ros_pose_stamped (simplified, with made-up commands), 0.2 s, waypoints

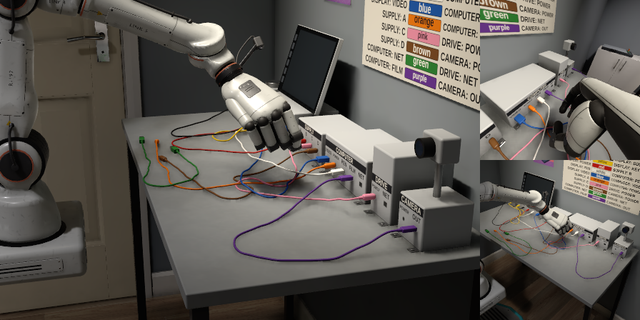R 639 -127 885, 41 9 -91, 26 -97 2, 10, tips 25 44 155, 25 89 157, 9 62 105, -14 57 94, -30 55 85. Base. Camera 195 -1502 1327, 23 92 -31, 97 -24 -1
pose: {position: {x: 0.6385, y: -0.1274, z: 0.8847}, orientation: {x: -0.969, y: -0.128, z: -0.212, w: 0.020}}
gripper: {position: 0.0100}
thumb: {thumb_x: 0.0246, thumb_y: 0.0443, thumb_z: 0.1546}
index: {index_x: 0.0247, index_y: 0.0894, index_z: 0.1569}
middle: {middle_x: 0.0088, middle_y: 0.0618, middle_z: 0.1053}
ring: {ring_x: -0.0139, ring_y: 0.0570, ring_z: 0.0937}
little: {little_x: -0.0301, little_y: 0.0551, little_z: 0.0848}
base: {forward: 0.0000, left: 0.0000, turn_left: 0.000}

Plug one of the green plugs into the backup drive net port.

pose: {position: {x: 0.6182, y: -0.0742, z: 0.8876}, orientation: {x: -0.945, y: -0.249, z: -0.205, w: 0.049}}
gripper: {position: 0.0097}
thumb: {thumb_x: 0.0246, thumb_y: 0.0445, thumb_z: 0.1546}
index: {index_x: 0.0242, index_y: 0.0894, index_z: 0.1568}
middle: {middle_x: 0.0087, middle_y: 0.0614, middle_z: 0.1053}
ring: {ring_x: -0.0140, ring_y: 0.0570, ring_z: 0.0935}
little: {little_x: -0.0301, little_y: 0.0555, little_z: 0.0845}
base: {forward: 0.0001, left: 0.0000, turn_left: 0.000}
